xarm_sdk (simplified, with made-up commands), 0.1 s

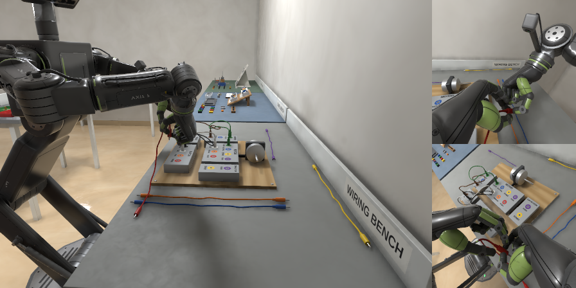R 474 -208 168, -75 27 -60, 65 49 -58, 1, tips 18 35 106, 19 57 107, 7 45 63, -10 43 56, -22 42 51. L 481 -188 192, 6 -70 -71, -100 -4 -5, 22, tips 15 -28 125, 24 -66 125, 7 -65 125, -10 -40 66, -21 -39 60. Base. Camera 667 -950 407, -6 94 -33, 100 7 0
right.set_servo_cartesian([473.7, -208.0, 167.9, -136.2, -33.1, 99.6])
right.set_gripper_position(11)
right.move_thumb(17.6, 34.9, 106.0)
right.move_index(18.5, 57.0, 107.3)
right.move_middle(6.7, 45.4, 62.7)
right.move_ring(-9.9, 43.0, 55.6)
right.move_little(-21.8, 42.0, 51.0)
left.set_servo_cartesian([480.8, -187.9, 192.3, -176.2, -44.3, -90.3])
left.set_gripper_position(198)
left.move_thumb(15.2, -28.1, 124.5)
left.move_index(23.6, -65.7, 125.0)
left.move_middle(6.6, -65.4, 125.5)
left.move_ring(-10.1, -40.1, 66.1)
left.move_little(-21.1, -39.1, 59.6)
base.move(0.0, 0.0, 0.0)

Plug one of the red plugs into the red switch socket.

right.set_servo_cartesian([473.6, -208.0, 167.9, -136.2, -33.1, 99.6])
right.set_gripper_position(0)
right.move_thumb(18.3, 38.6, 104.4)
right.move_index(19.4, 52.8, 105.1)
right.move_middle(6.7, 45.0, 62.7)
right.move_ring(-10.0, 42.8, 55.6)
right.move_little(-21.1, 41.2, 51.8)
left.set_servo_cartesian([480.0, -188.7, 191.3, -175.4, -45.0, -90.4])
left.move_thumb(15.5, -27.7, 124.5)
left.move_index(23.6, -65.6, 125.0)
left.move_middle(6.6, -65.3, 125.5)
left.move_ring(-10.1, -40.2, 66.0)
left.move_little(-20.6, -39.0, 59.0)
base.move(-0.1, 0.0, 0.0)
